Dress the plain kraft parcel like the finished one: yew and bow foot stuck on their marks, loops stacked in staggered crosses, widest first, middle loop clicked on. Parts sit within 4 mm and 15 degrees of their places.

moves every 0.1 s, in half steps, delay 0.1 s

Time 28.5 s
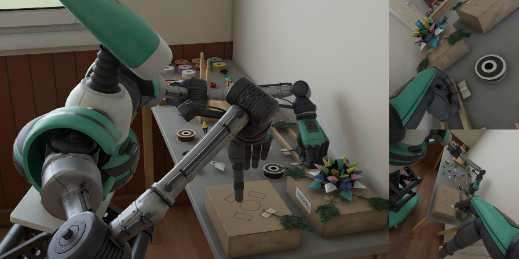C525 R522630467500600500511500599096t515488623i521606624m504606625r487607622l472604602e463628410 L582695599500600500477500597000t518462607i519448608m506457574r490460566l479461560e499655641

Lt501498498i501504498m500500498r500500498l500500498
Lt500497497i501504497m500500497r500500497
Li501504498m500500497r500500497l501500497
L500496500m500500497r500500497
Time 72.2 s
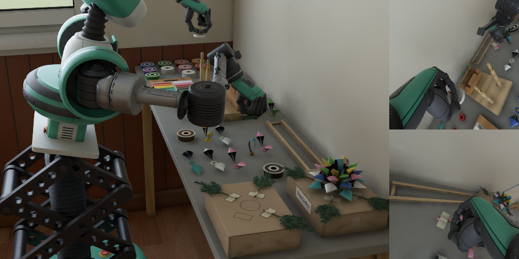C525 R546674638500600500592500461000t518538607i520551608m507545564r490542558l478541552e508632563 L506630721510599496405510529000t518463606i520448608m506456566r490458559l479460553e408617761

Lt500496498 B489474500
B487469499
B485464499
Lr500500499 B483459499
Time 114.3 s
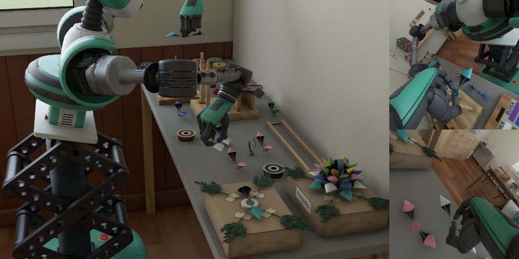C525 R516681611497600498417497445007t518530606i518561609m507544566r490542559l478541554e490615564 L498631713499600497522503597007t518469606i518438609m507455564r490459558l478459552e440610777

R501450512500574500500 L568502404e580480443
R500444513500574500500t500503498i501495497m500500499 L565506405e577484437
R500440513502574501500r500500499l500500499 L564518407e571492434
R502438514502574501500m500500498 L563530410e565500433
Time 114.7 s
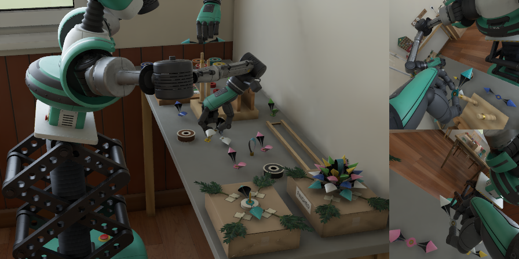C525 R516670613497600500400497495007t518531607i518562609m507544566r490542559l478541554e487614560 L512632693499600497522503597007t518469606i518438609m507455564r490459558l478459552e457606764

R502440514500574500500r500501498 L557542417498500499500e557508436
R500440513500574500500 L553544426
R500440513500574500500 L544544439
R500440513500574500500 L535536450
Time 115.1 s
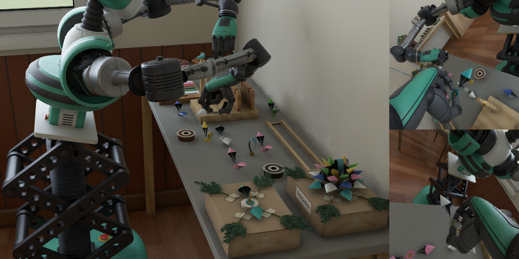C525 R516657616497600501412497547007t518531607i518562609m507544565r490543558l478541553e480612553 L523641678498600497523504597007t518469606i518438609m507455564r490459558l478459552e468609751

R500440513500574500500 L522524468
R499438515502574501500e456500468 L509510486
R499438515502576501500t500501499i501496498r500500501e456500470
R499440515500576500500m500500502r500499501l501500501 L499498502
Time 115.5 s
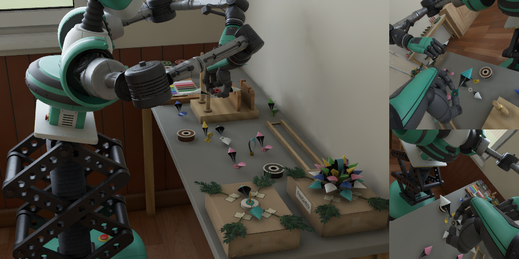C525 R517645620498600503449497586007t518531607i518562609m507544565r490542558l478541553e472613547 L526645673499600497522504597007t518469606i518438609m507455564r490459558l478459552e470611747

R500442513500572500500r500499502
R500444513500568500500
R501458512500552500500
R499478506500526500500
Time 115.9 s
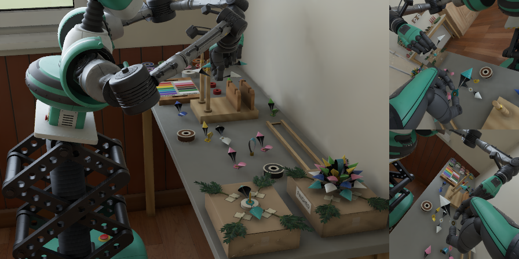C525 R517634622500600503493497600007t518531607i518561608m507544567r490542560l479541554e466614543 L526644673499600497522504597007t518469606i518438609m507455564r490459558l478459552e470611747

hold
Rm500500501l500499501
hold
B500499500
B499496500
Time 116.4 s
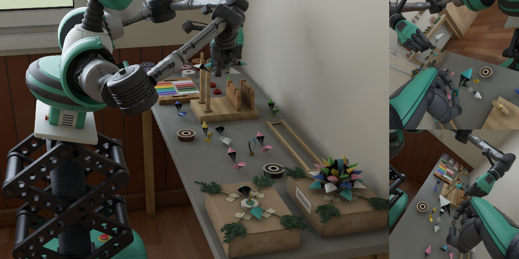C525 R517633622500600503496497600007t518531607i518561608m507544568r490541560l479540555e465614543 L526644673499600496522504597007t518469606i518438609m507455564r490459558l478459552e470611747

B498490500
B497485500
B497479500
B496475501
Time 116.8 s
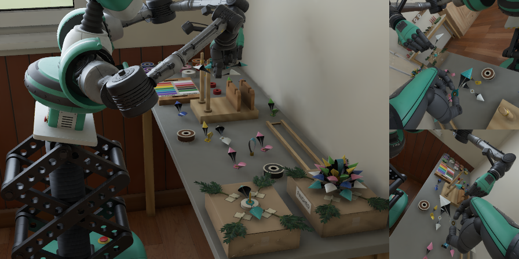C525 R517633617500600503496497600007t518531607i518561608m507544568r490541560l479540555e466614537 L526644668499600496522504597007t518469606i518438609m507455564r490459558l478459552e471611742

R501500498 B495470501
B494466501
B493461500
B492457500
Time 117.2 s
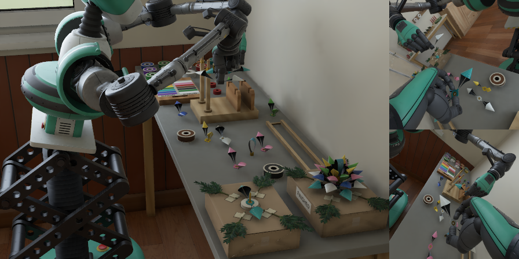C525 R518633603500600503496497600007t518531607i518561608m507544568r490541560l479540555e467614523 L527644654499600496522504597007t518469606i518438609m507455564r490459558l478459552e471611728

B492454500
B491450501
B491447501
B490445501
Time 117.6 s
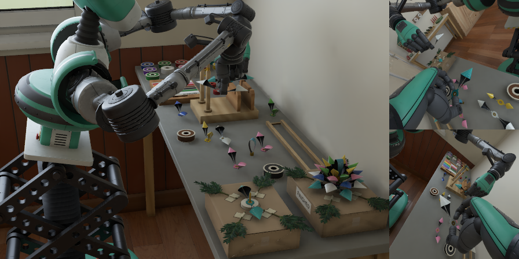C525 R520633582500600503496497600007t518531607i518561608m507544568r490541560l479540555e468614502 L528644633499600496522504597007t518469606i518438609m507455564r490459558l478459552e472611707

B490443500
B490441501
B490440501
B489440501
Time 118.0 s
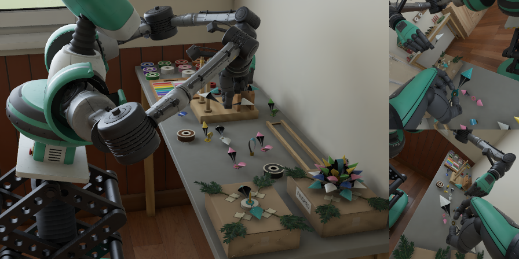C525 R521633558500600503496497600007t518531607i518561608m507544568r490541560l479540555e470614478 L530644609499600497522504598007t518469606i518438609m507455564r490459558l478459552e474611682

B489439500
B489439501
B490440501
B490441501
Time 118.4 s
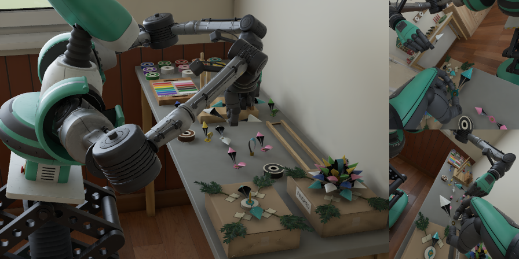C525 R523633532500600503495497600007t518531607i518561608m507544568r490541560l479540555e472614452 L531644583499600497522503598007t518469606i518438609m507455564r490459558l478459552e475611657

B490443500
B490445501
B491447501
B491449501
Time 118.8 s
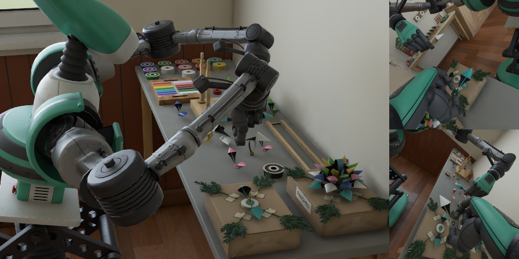C525 R525633509500600503495497600007t518531607i518561608m507544568r490541560l479540555e474614428 L533644560499600497521503598007t518469606i518438609m507455564r490459558l478459552e477611633

B491453500
B492457500
B493461500
B494465501
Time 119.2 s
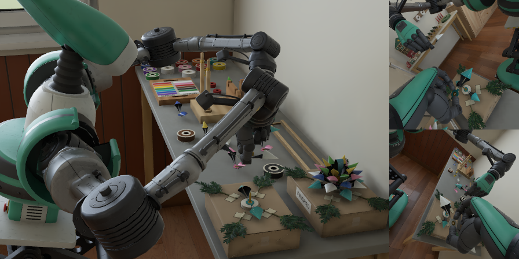C525 R526633490500600503495497600007t518531607i518561608m507544568r490541560l479540555e475614410 L534644541499600497521503598007t518469606i518438609m507455564r490459558l478459552e478611614

B495469501
B496474500
B496479500
B497484500
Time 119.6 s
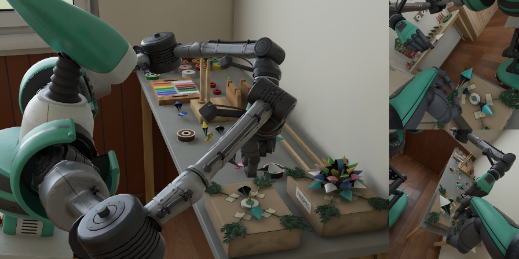C525 R527633478500600504495496600007t518531607i518561608m507544568r490541560l479540555e476614398 L535644529499600497521503598007t518469606i518438609m507455564r490459558l478459552e479611603

B498489500
B499494500
hold
hold
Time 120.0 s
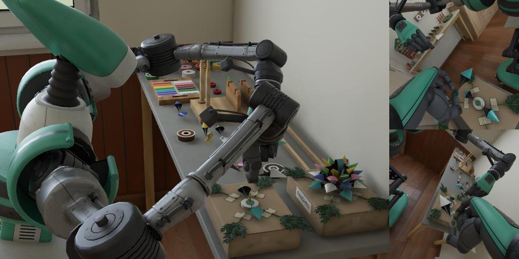C525 R527633475500600503495497600007t518531607i518561608m507544568r490541560l479540555e477614395 L535644526499600497521503598007t518469606i518438609m507455564r490459558l478459552e479611600

hold
hold
hold
L498522499
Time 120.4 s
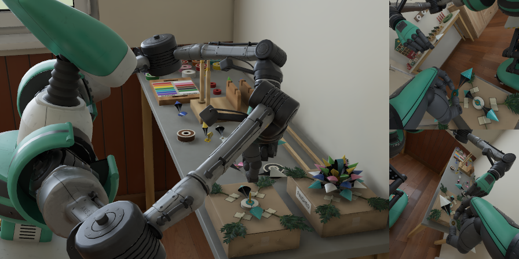C525 R527633476500600503495497600007t518531607i518561608m507544568r490541560l479540555e477614395 L535644527499600497521504598007t518469606i518438609m507455564r490459558l478459552e479611600

L496548500
L496572500
L496580500e502530510
L496578498
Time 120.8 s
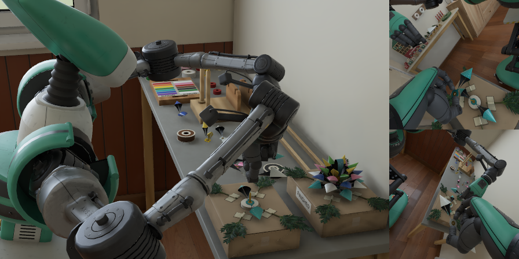C525 R527633476500600503495497600007t518531607i518561608m507544568r490541560l479540555e477614395 L535658527499600497521503598007t518469606i518438609m507455564r490459558l478459552e479617602

L496564498
L498548499
L499532502
L500516500
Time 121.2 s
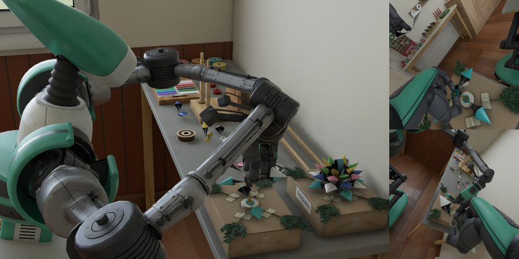C525 R527633476500600503495497600007t518531607i518561608m507544568r490541560l479540555e477614395 L534669526499600497521504598007t518469606i518438609m507455564r490459558l478459552e479622603

hold
hold
hold
L495510506
L493520510t499499499i501505497r500499500
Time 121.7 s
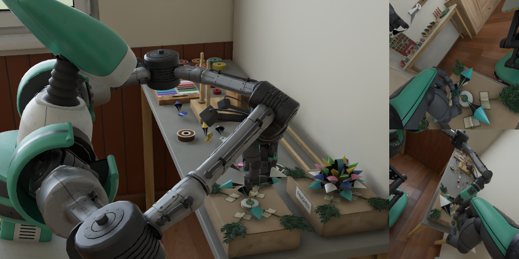C525 R527633475500600503495497600007t518531607i518561608m507544568r490541560l479540555e477614395 L534670527499600497521504598007t518469606i518438609m507455564r490459558l478459552e479622604

L497522507
L501516498
L503510495e503498495
L503508495
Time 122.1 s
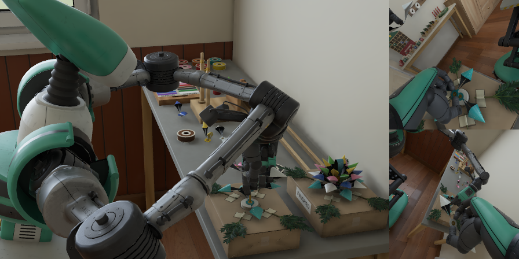C525 R527633476500600503495497600007t518531607i518561608m507544568r490541560l479540555e477614395 L534674527499600497521503598008t517470607i519439608m507455564r490458558l479459553e479624604

L502504496
L501506498
L501506498
L500508500
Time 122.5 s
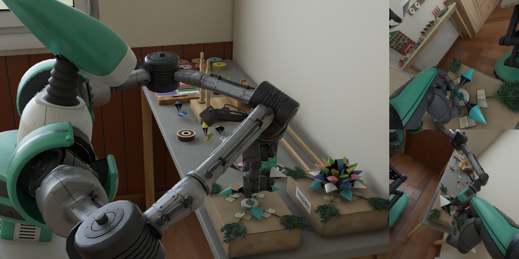C525 R527633476500600503495497600007t518531607i518561608m507544568r490541560l479540555e477614395 L534675527499600497521504598008t517470607i519439608m507455564r490458558l479459553e479624603

hold
hold
hold
L500508500499498497500
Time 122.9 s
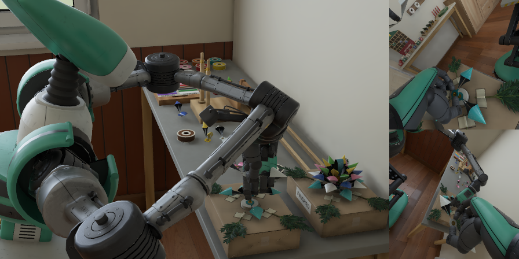C525 R527633475500600503495497600007t518531607i518561608m507544568r490541560l479540555e477614395 L534676527499600497521503598008t517470607i519439608m507455564r490458558l479459553e479624603

L498514499498496495500
L497518501498494495500
L499514502499494497500t500498499i500503499
L500508500t500499500i500501500
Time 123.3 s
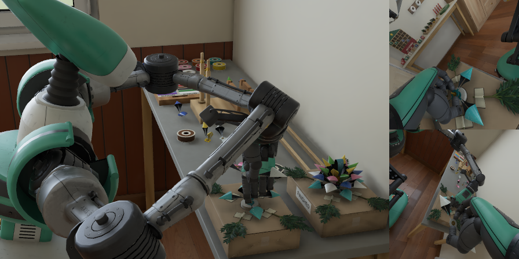C525 R527633476500600503495497600007t518531607i518561608m507544568r490541560l479540555e477614395 L534679527502600496518504598008t517470607i518439608m507455564r490458558l479459553e478626605

Lt500501500i500499500
Lt500502500
Lt500503500i500498500
Li499496500m500501504r500500502l500501502
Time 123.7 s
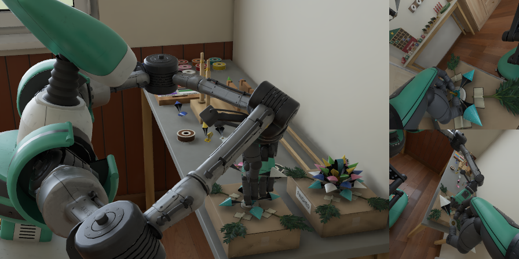C525 R527633476500600503495497600007t518531607i518561608m507544568r490541560l479540555e477614395 L534680527502600496517504598010t517472607i518438608m507455564r490458558l479459553e478626606

Lm500500506r500500504l500500503
Lm500500506r500501503l500501503
Lt500500499m500500505r500500502l500500503
Lm500501504r500500502
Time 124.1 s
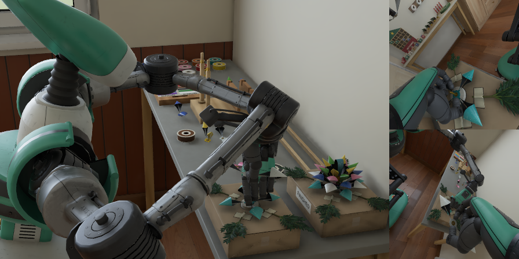C525 R527633476500600503495497600007t518531607i518561608m507544568r490541560l479540555e477614395 L534679527502600496517504598012t518473607i517434608m507456571r490459561l478460556e478626606

Lr500500502l500500502
Lr500500502
Lr500500502
L500498500l501500501
L500486500r500501501
L499472502r500501501
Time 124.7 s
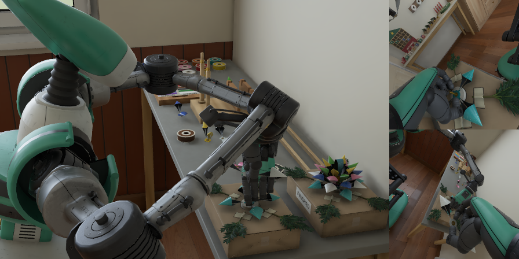C525 R527633476500600503495497600007t518531607i518561608m507544568r490541560l479540555e477614395 L534679527502600496517504598012t518473606i517434608m507457574r490458565l478460558e478626605

L497454507l500501501e495474506
R500502504 L490440515500498500500r500501501
R502512523 L480436542500484500500
R505524545 L470438568500470500500
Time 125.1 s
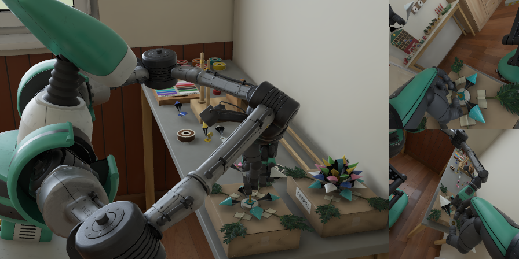C525 R528634476500600503495497600007t518531607i518561608m507544568r490541560l479540555e477614396 L533669529503600496516504599012t518473606i517434608m507457574r490460566l478461560e474620610

R509538571 L461442590500458500500e418466585
R511548585 L455446598501454503500e403464582
R513554595 L454448602501454503500
R514554597 L455448600501454503500
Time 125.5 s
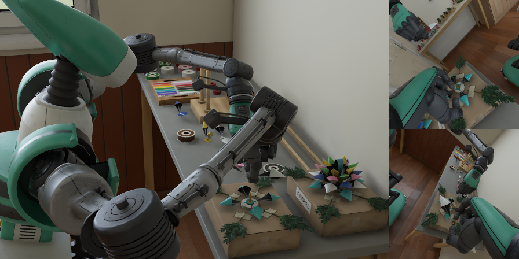C525 R530642491500600503495497600007t518531607i518561608m507544568r490541560l479540555e486609402 L525657547503600496486504599012t518473606i517434608m507457574r490460566l478461560e455614627

R514558600t499502499i500495498e557476558 L455448600501456503500
R514556600503502499500t499502498m500500499l500501499e555480562 L455448600501456503500
R515556598t499503498i501495498m500500498r499500499e554484568 L454448602501456503500
R514558591t500503498i501494497r499501498l500501498e551494569 L454448602501456503500
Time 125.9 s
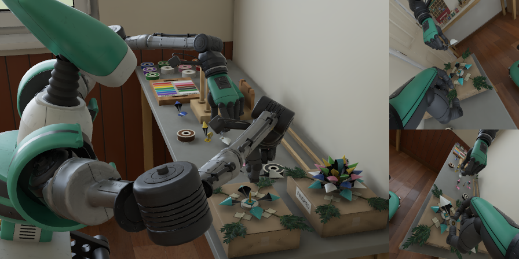C525 R532654512499600503495497600007t517531607i518561609m507544567r490541560l478540554e498605415 L515647568503600497455504589012t518473606i517434608m507457574r490460566l478461560e433614636

R510556576501502498500m500500498e541496562 L457450595501458503500
R509552555 L461456586499462502500
R506540529r500500499 L468462571499468502500
R502532510 L475472552501476503500
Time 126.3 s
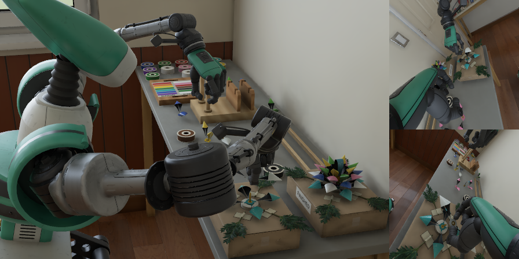C525 R535665526499600503496497600007t517531607i518561608m507544565r490542558l478541553e505606426 L506637587503600497431505572012t518473606i517434608m507457574r490460566l478461560e417618639

R500518500t500502498i501495498 L487484527
Rt500501498i501496498m500500501r500500501 L496494509502496501500
Rm500500502r500500502l501499501
Rl501499502
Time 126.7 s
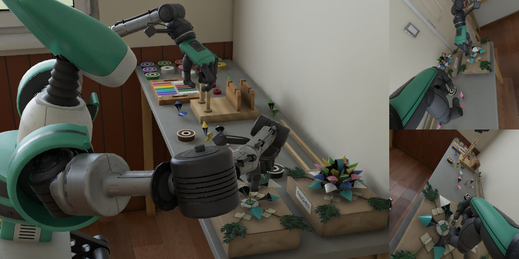C525 R535669526500600503496497600007t517530606i518561609m507544565r490542558l478541553e505607426 L504634592503600498425504566012t518473606i517434608m507457574r490460566l478461560e414618639

Rm500500502
hold
hold
R500498500
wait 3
R494510495
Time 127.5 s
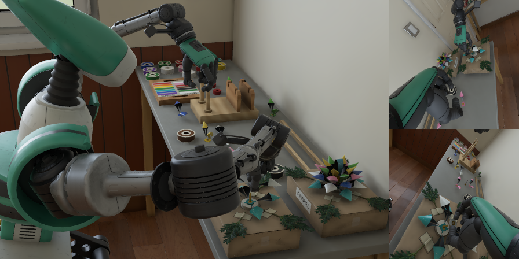C525 R535669527500600503496497600007t517530606i518561608m507544568r490542560l479540554e505607426 L504634592502600498425503566012t518473606i517434608m507457574r490460566l478461560e414618639

R491520491
R494524495
R502520501
R503516504
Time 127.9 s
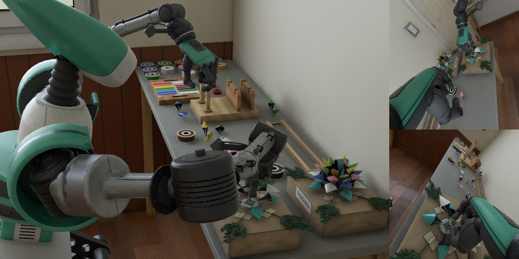C525 R534673526500600503496497600007t517530606i518561608m507544568r490542560l479540554e505608425 L504634592502600498425503566012t518473606i517434608m507457574r490460566l478461560e414618639

R505508504
R503504504
R501504503
R500506500
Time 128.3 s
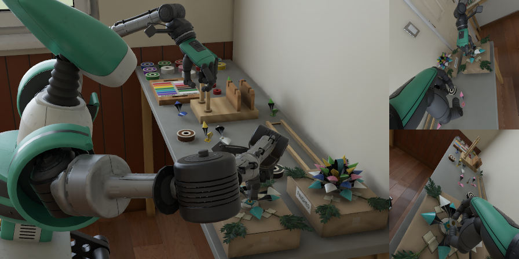C525 R534674526500600503496497600007t517530606i518561608m507544568r490542560l479540554e506609426 L504634592502600498425503566012t518473606i517434608m507457574r490460566l478461560e414618639

R500508500
R500506500
hold
hold
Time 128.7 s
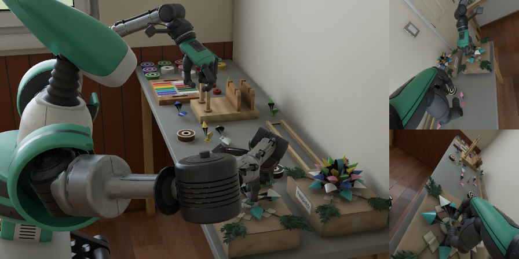C525 R535676527500600503496497600007t517530606i518561608m507544568r490542560l479540554e506610426 L504634592502600498425503566012t518473606i517434608m507457574r490460566l478461560e414618639

hold
R500506500504504511500
R503514499504508520500t500501500i501497499r500499501e504516500
R503512499504508515500i500499500r500499500e505510504
Rt500499500i500501500r500500499
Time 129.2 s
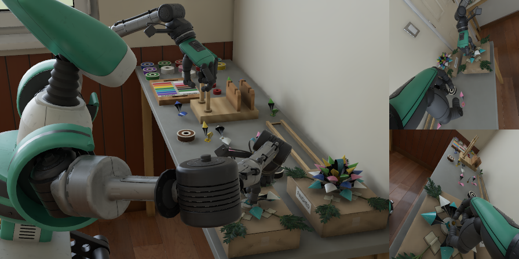C525 R535678526492600505500495600007t517530607i519561608m507544568r490541560l479540554e507612426 L504634592502600498425503566012t518473606i517434608m507457574r490460566l478461560e415619639

R498498499t500498500i500502500r500501499
R498500499500500500500t500497500i500503500
Ri499504500m500500503r500500502l500500502
Ri499503499m500499504r500500503l500499503
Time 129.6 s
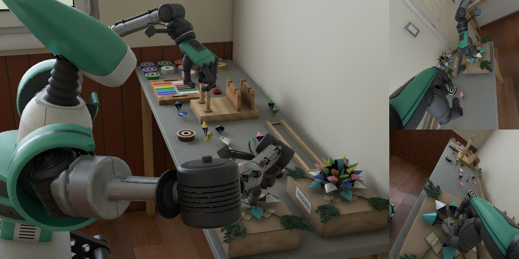C525 R534678527491599506501494600011t517528606i518564609m507544568r490542560l479540554e507612426 L504634592502600498425503566012t518473606i517434608m507457574r490460566l478461560e414618639

Rm500500505r500500503
Rr500500502l501499502
Rr500500502l500500502
Rl500500502
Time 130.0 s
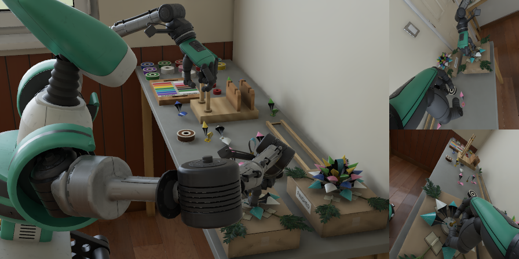C525 R534678527491599506501494600013t517527606i517566608m507544573r490542563l479539558e507612426 L504634592502600498425503566012t518473606i517434608m507457574r490460566l478461560e414618639

Rm499500501r500499501
Rr500499501
R498496499r500499501 L501502503t500502500i500497500
R498486499r500499501 L508516521
R500474500 L515534543
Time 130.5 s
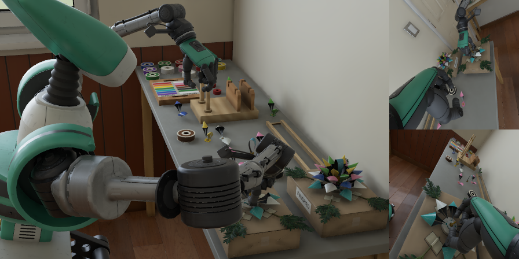C525 R534677526491599506501494600013t517527606i517566608m506544574r490540565l478539559e506611426 L505635594502600498425503566015t518474606i517432608m507457574r490460566l478461560e414619639

R499456497 L523554564
R497442488 L527566579
R492434465e476480471 L529572587
R489434439e462484449 L531574588
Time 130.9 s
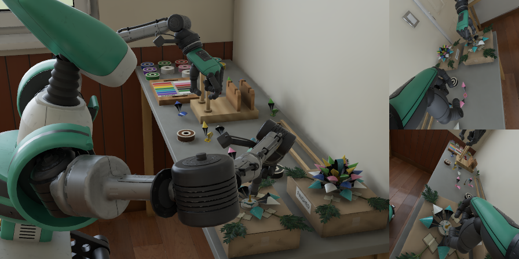C525 R534666523491599506501494600013t517527606i517566608m506544574r490540566l478539559e503608422 L510648610502600497425503566015t518475606i517431608m507457574r490460566l478461560e413622639

R485434420e451494435 L531576588500502500500
R482436412e446502432 L531576588
R481438409e444508436 L532576591
R481440409e442514439 L532578591
